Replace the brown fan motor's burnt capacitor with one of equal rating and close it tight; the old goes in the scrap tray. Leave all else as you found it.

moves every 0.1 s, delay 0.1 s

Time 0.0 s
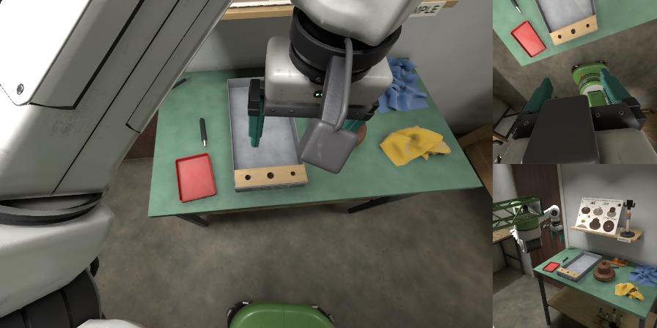C567 R516561280500600500600500495094e460537231 E503567

hold
E490497
E466489
E432478
E402468
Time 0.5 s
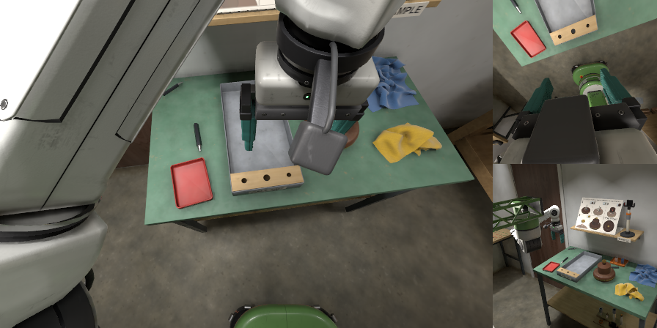C566 R512561281500600500600500503094e460538227 E498566

E383462
E382461
E398466
E430477
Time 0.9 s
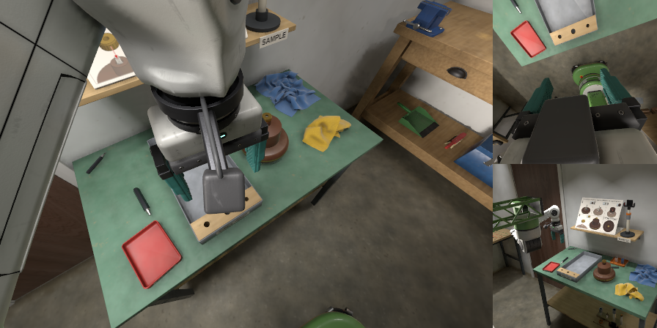C556 R488565278500600500587500549094e466541207 E470557

hold
hold
hold
hold
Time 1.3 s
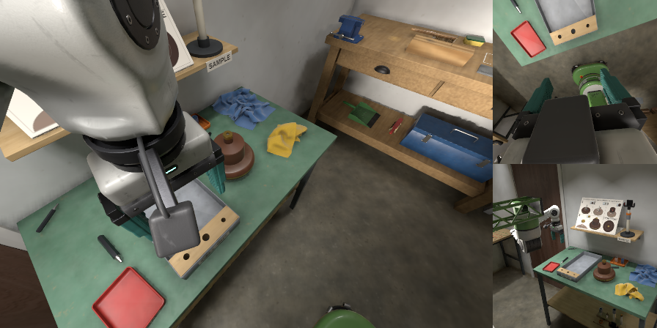C553 R479566274500600500577500564094e470543200 E460553

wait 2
R500500502500501500500
R498504510500504500500e497494505
R495509521500509500493e493494515
R491514531500514500500e490499525
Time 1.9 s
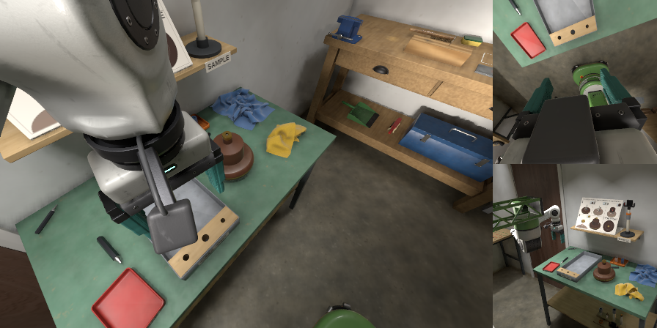C553 R478567276500600500578500562094e470542201 E460553

R490517539500517500489e489502532
R491518543500518500500e489497534
R493518543500518500488e491499537
R494518544501518501500e492501537
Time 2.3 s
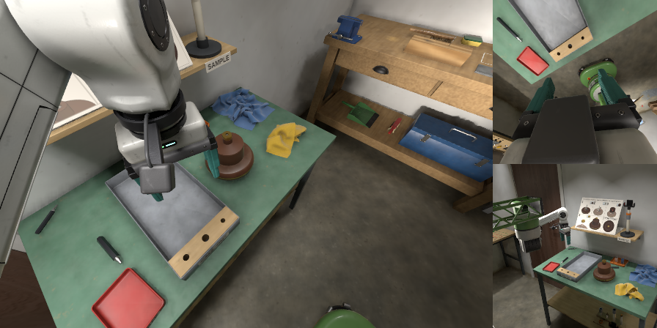C553 R474574291500600500590500543083e466541213 E460553

R496518545501519501496e494501539
R498518545501519500500e495497539
R501517545500519500496e497497541
R503517544500518501500e499501541
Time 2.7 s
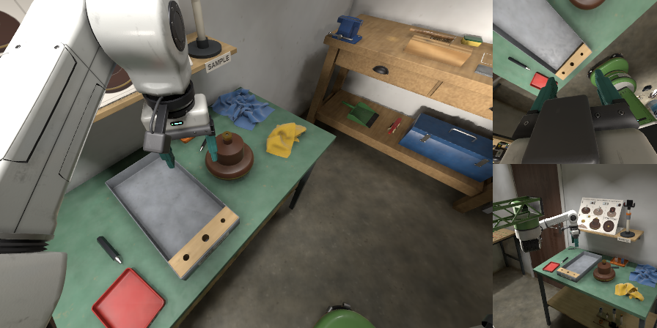C553 R473581310500600500599500517075e463541230 E460553

R505516545501518501496e501502540
R507516544501518500500
R509516545501519500495
R511516545501519500500
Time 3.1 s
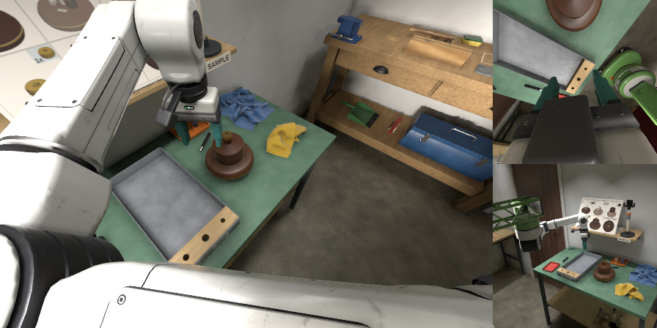C553 R475588328500600499600500491067e463541248 E460553

R512516544500518500496
R514516543500518501500
R516516542501519501496
R517514541501518500500e515500538
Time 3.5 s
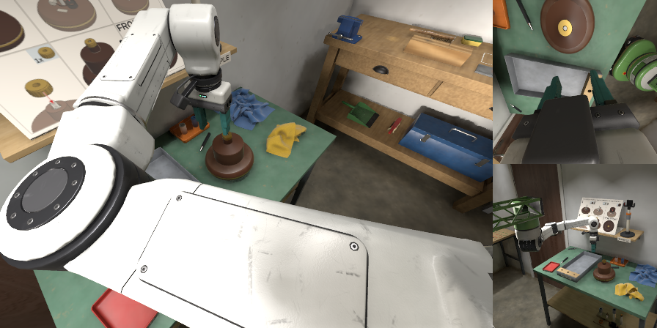C553 R479595347500600499593500464058e467543266 E460553

R516513539501517500500
R514511532501514500500
R510508522501510500500
R505503511
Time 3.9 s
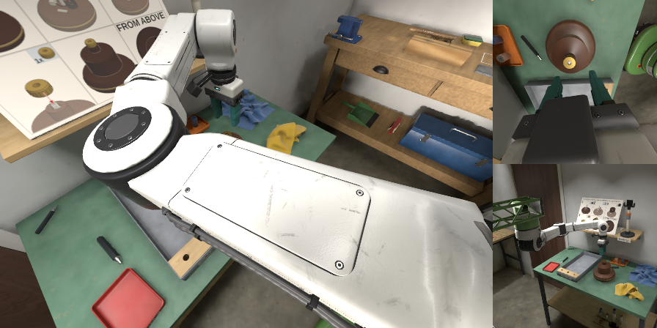C553 R486601363500600500582500443054e474544281 E460553

hold
R501500500500500500500
R500500500
hold
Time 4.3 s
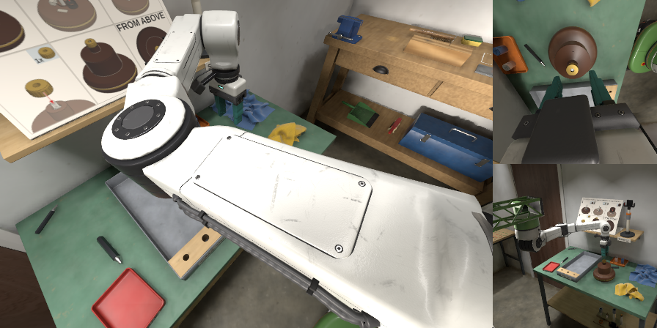C553 R487602365500600500579500439054e476544284 E460553

hold
R497503499500508500500
R494506498500515500500
R492508497500519500500
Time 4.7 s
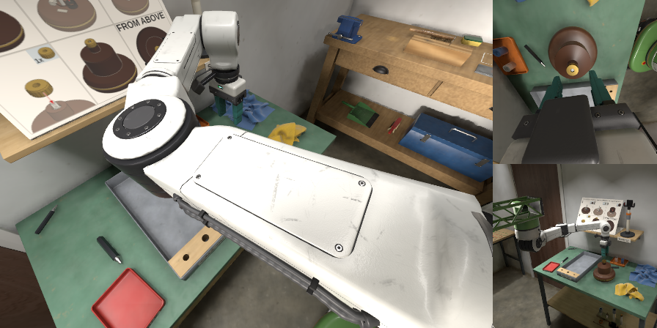C553 R487603365500600500577500436054e476545284 E460553

R493509497500518500500
R495514498500512500500
R497520499500506500500e501507499
R498527499
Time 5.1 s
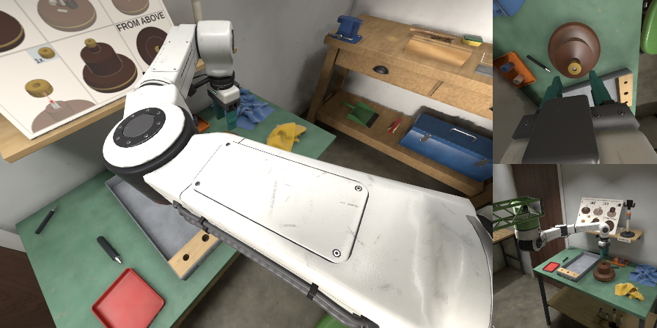C553 R484607365500600500560500420054e476547282 E460553

R499530499
R500528500
R500520500
R500510500
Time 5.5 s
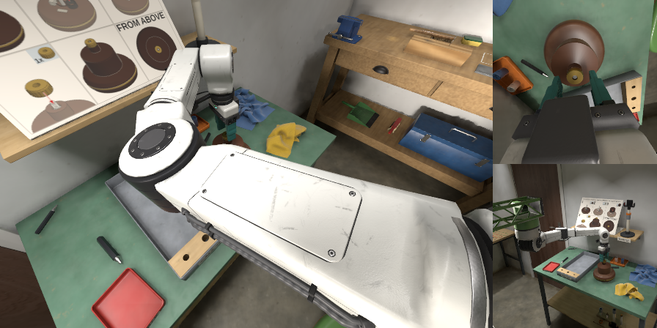C553 R483618364500600499558499419054e477552282 E460553

hold
hold
R500499500500501500461
hold
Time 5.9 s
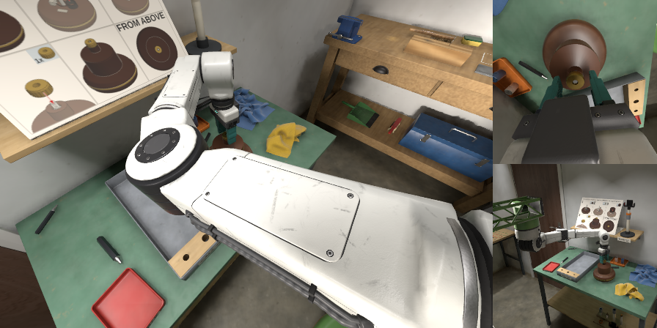C553 R483622364500600500558500419054e477554282 E460553

hold
hold
hold
hold
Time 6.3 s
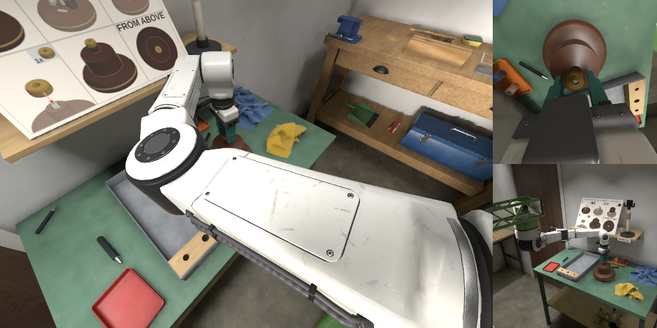C553 R483622364500600500557500418042e477554283 E460553

hold
R500500500
hold
hold
R500500500501492501500
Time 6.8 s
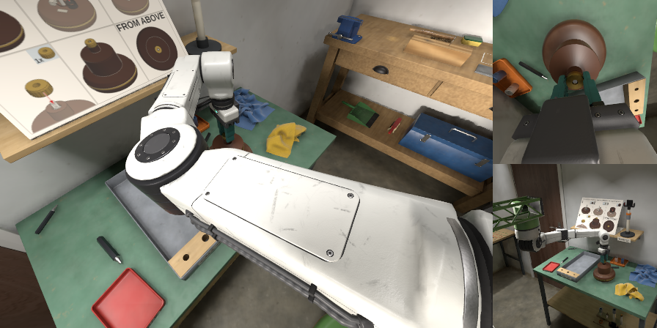C553 R483622364500600499557499418032e477554283 E460553

R500500500501482501500
R500500500501467501500e499500499
R500500500500455500500
R500500500500450500500
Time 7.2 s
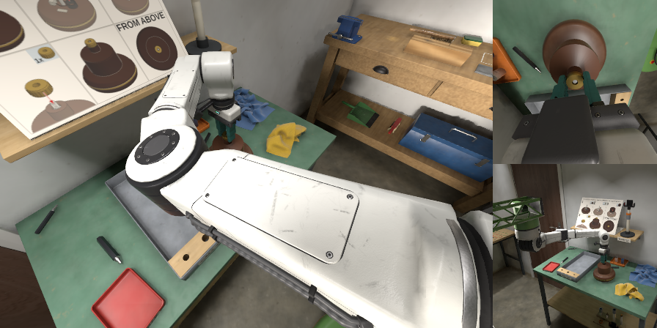C553 R483621364500600500582500442032e477554282 E460553

R500500500500449501500
R500500501500448501500e501502499
R500500501500448501500
R499500501500448501500
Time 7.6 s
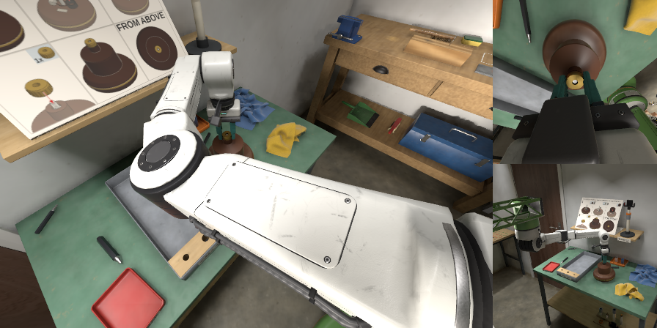C553 R484621364500600500600500504032e478556282 E460553

R499500500500448501500
R499500500500448501500e502505501
R499500500500448501500
R499500500500448500500
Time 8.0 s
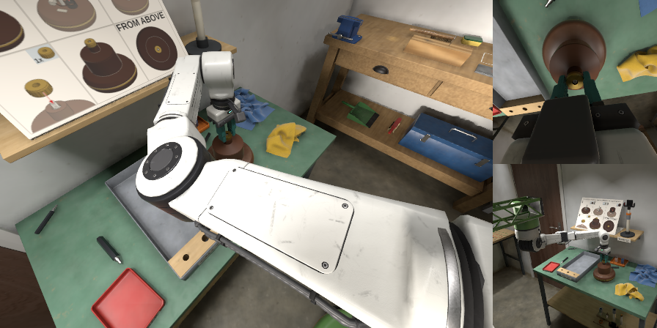C553 R484621364500600500570500571032e479559282 E460553

R499500500500448500500e501503500
R499500500500448500500
R499500500500448500500
R499500500500448500500
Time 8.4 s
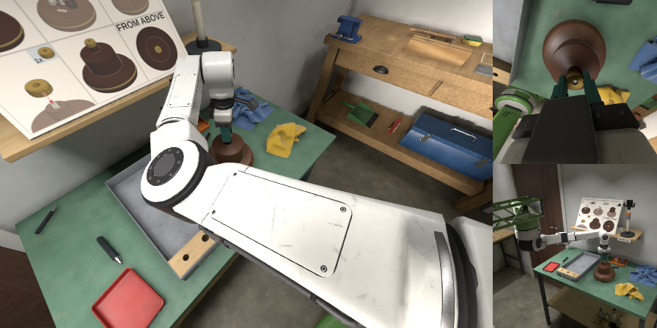C553 R484621364500600500493500600032e479561282 E460553

R499500499500448500500
R499500499500448500500e502505500
R499500499500451500500
R499500499499468500500
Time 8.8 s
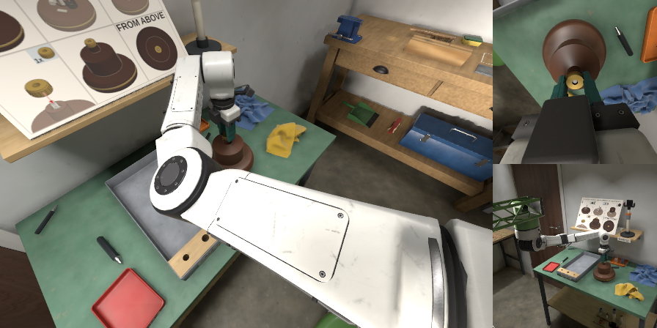C553 R484621365500600501427500568032e481564281 E460553

hold
hold
R499500499500500500500
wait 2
R499500499500502500514
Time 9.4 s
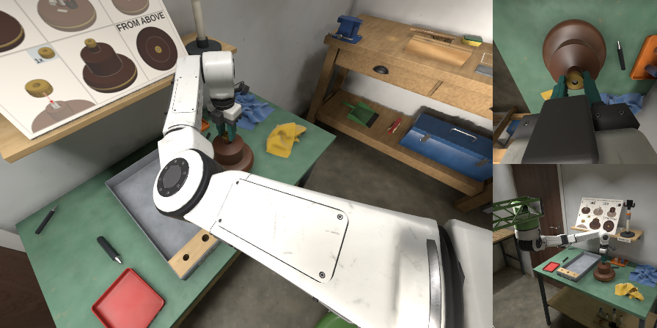C553 R484621365500600500415500553032e481565282 E460553

R499501499500507500511
R499501499500524500500
R499501499500542500500e496493500
R499500499500552500500
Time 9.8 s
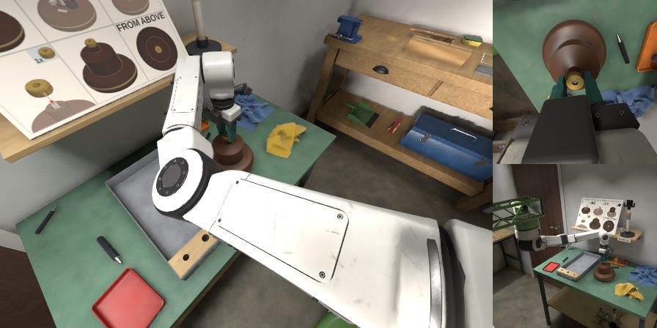C553 R484622364500600500429500571040e481565282 E460553

R500499500500553500500
R501499500500553500500
R501500500500553500500e497491501
R500500500500553500500
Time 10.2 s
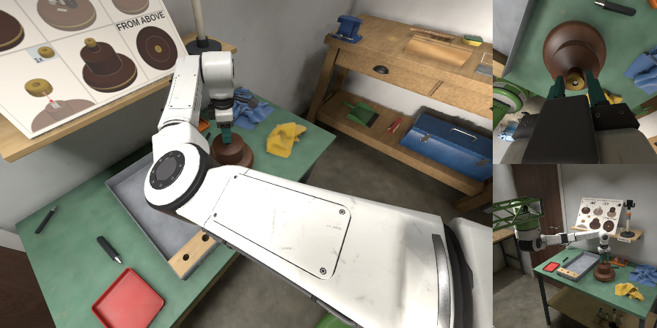C553 R484621364500600500498500600043e480562281 E460553

R500499500500553500500
R501499500500553500500
R501500500500552500500e498493502
R500500500500552500500
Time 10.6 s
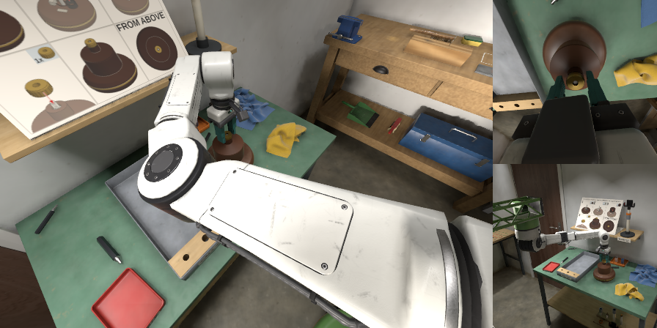C553 R483621364500600500561500579043e479559282 E460553

R500499499500553500500
R500499499500553500500e498493501
R500500500500553500500
R500500500500552501500
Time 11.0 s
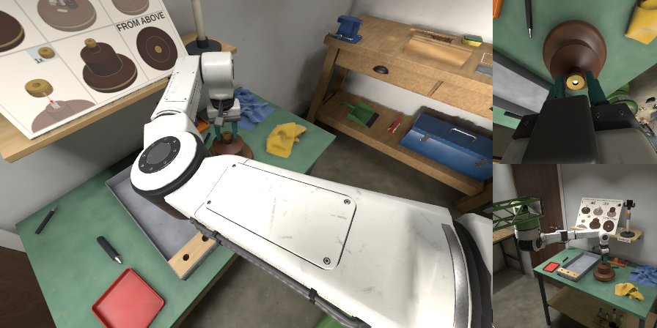C553 R483622364500600500600500505043e478557282 E460553

R500500500500552500500e498493500
R500499500500553500500
R500499500500553500500
R501499500500553500500
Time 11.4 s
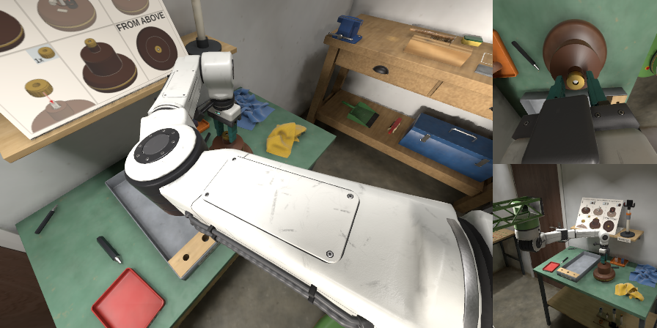C553 R483622364500600500582500442043e477554282 E460553

R500499500500553500500e499495501
R500500500500552500500
R500500500500552500500
R501500500500553500500e499495500
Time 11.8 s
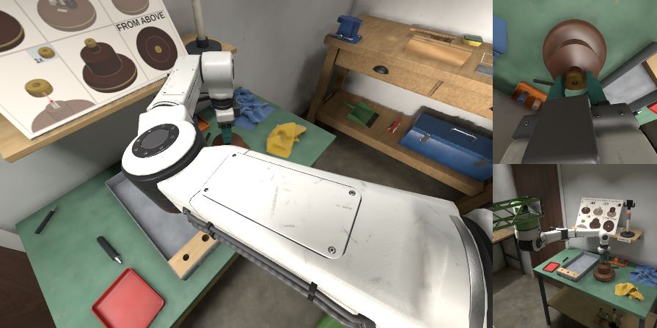C553 R483622364500600500509500400043e477552283 E460553

R500499500500549500472
R500499500500530500500
R500500500500506500500
R500500500500478500500
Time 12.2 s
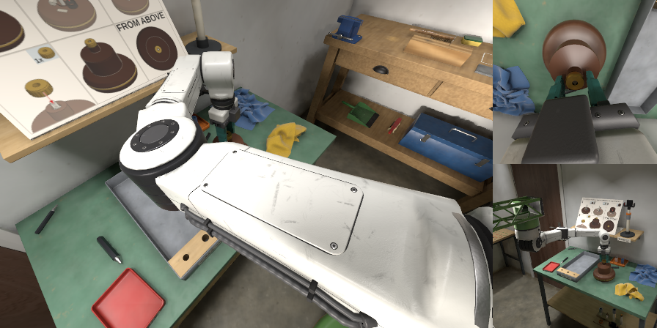C553 R484622364500600500456500410043e477551283 E460553

R500499500500458500500e500501499
R500499499500449500500
R500499500500447500500
R500499500500447500500
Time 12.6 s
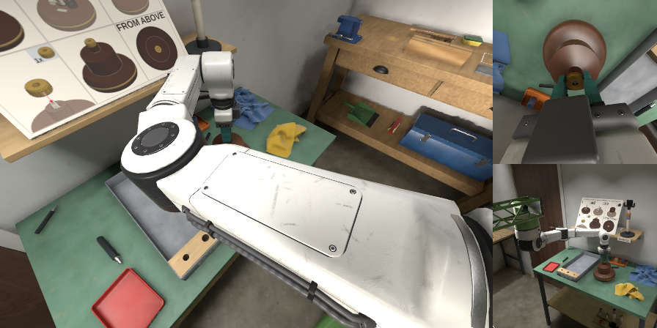C553 R484621364500600500513500401033e477552283 E460553

R500499500500447500500e500501498
R500499500500447500500
R500499500500447500500
R500499500500448500500
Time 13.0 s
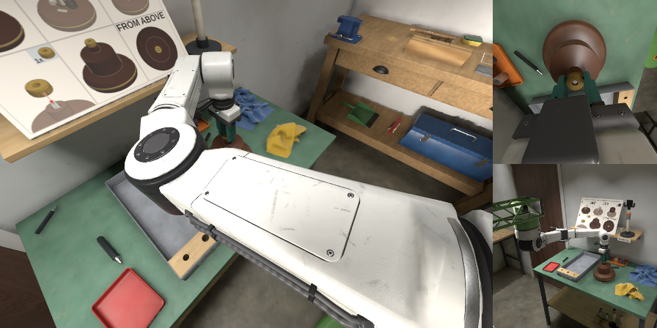C553 R484622364500600500579500438033e477554282 E460553

R500499500500448501500e501503499
R500499500500447501500
R500499500500447500500
R500499500500447500500e501504499
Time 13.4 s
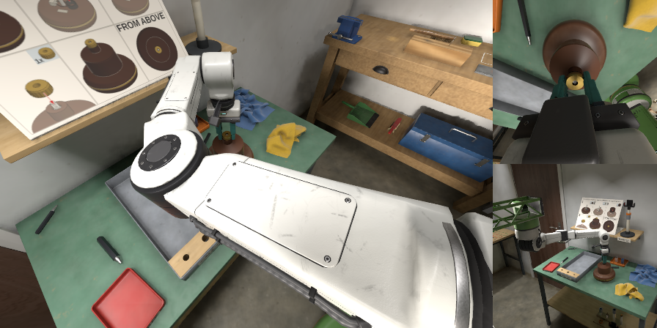C553 R484622364500600500600500510033e478556282 E460553

R499499500500447500500
R499499500500447500500
R499499500500447501500e501504499
R499499500500447500500
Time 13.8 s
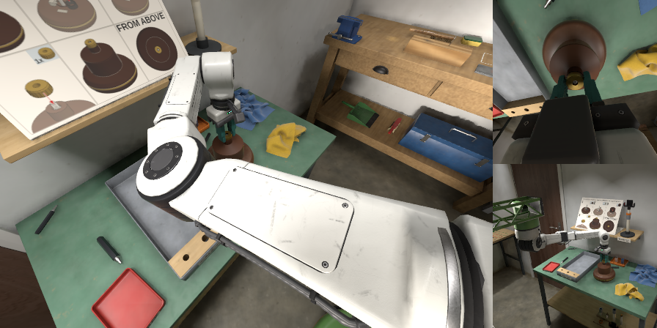C553 R484622364500600500565500576033e479559282 E460553

R499499500500448500500
R499499500500448500500e502505500
R499499500500447501500
R499499500500447501500
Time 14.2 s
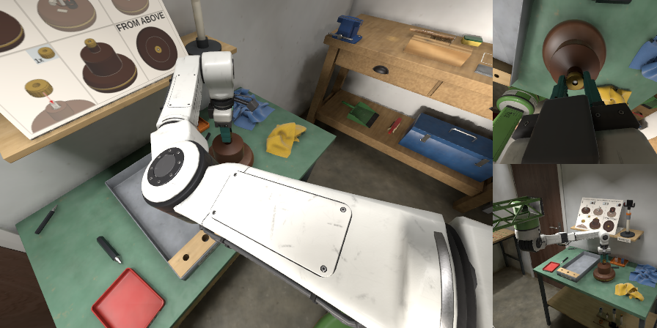C553 R484621364500600500494500600033e479561282 E460553

R499499499500447500500e502506500
R499499499500447500500
R499499499500450500500
R499499499500468500500
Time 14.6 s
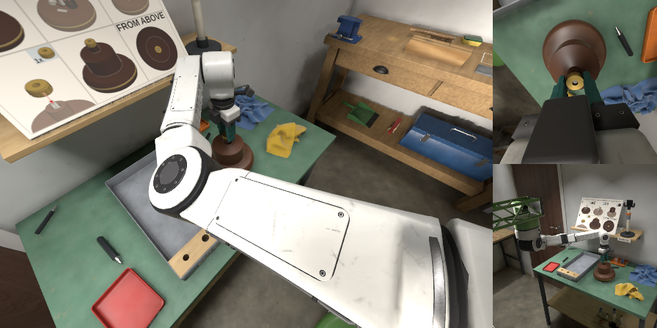C553 R484621364500600500427500568033e481563281 E460553

hold
hold
hold
R499499499500502500514
R499499499500507500510
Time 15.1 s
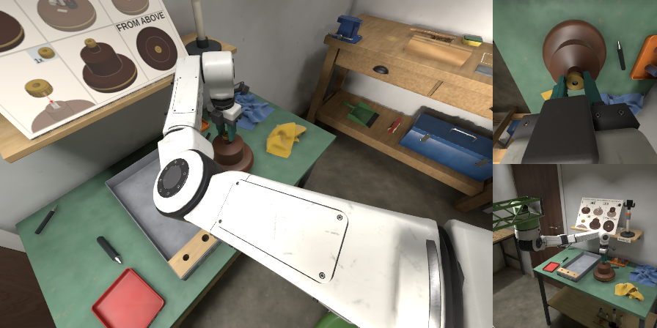C553 R484621364500600500415500553033e481565281 E460553

R499499499500524500500e497494501
R499499499500542500500
R499499499500551500500
R501500500500553500500e497492502
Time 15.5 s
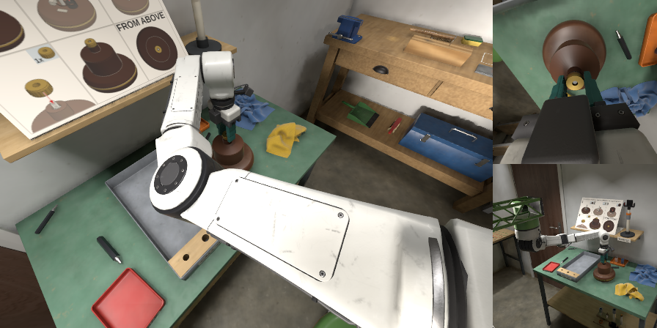C553 R484621364500600500429500571036e480564281 E460553

R501500500500553500500
R500499500500553500500
R500500500500553500500e497492501
R500500500500553500500
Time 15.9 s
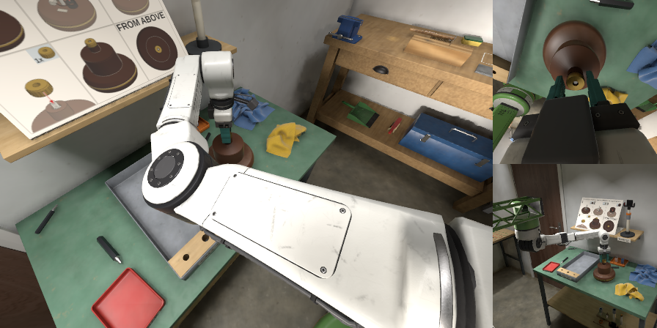C553 R483621364500600500508500600043e479561281 E460553

R500499499500553500500
R501499500500553500500e498493501
R501499500500553500500
R500500500500552501500
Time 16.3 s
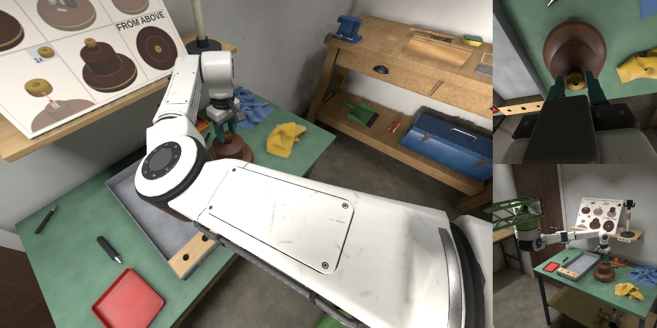C553 R483621364500600500575500566043e478558282 E460553

R500500500500552500500e499494501
R500499500500553500500
R500499500500553500500
R501500499500553500500e498495501
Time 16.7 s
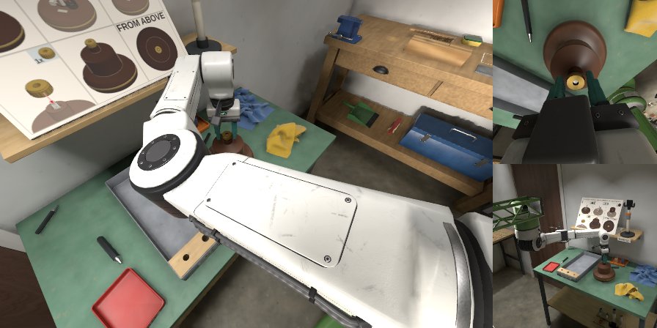C553 R483621364500600500600500496043e478556282 E460553

R500500500500553500500
R500499500500552500500
R500499500500552500500e499494501
R500499500500553500500
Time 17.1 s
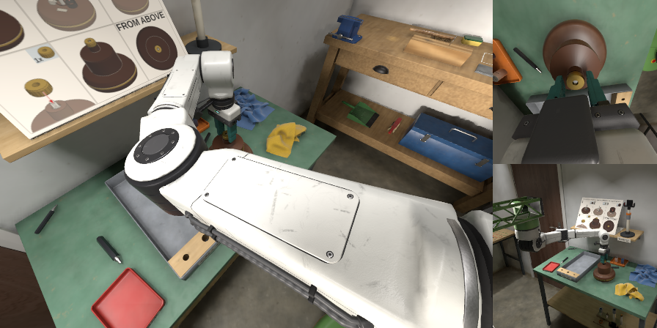C553 R483621364500600500569500428043e477554282 E460553

R500500500500553500500
R501501500500553500500e499496500
R500500500500552500500
R500499500500549500472
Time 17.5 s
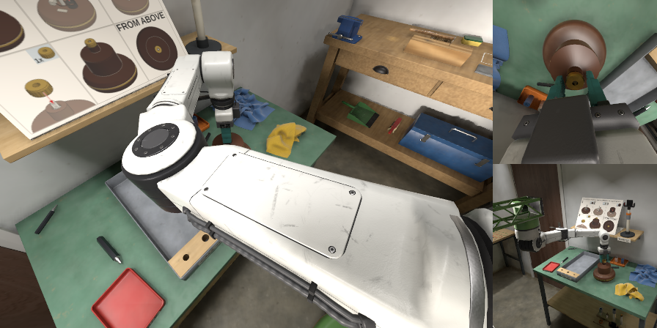C553 R484621364500600500509500400043e477552283 E460553

R500499500500530500500
R500499499500506500500
R500499499500478500500e499498498
R500500500500458500500
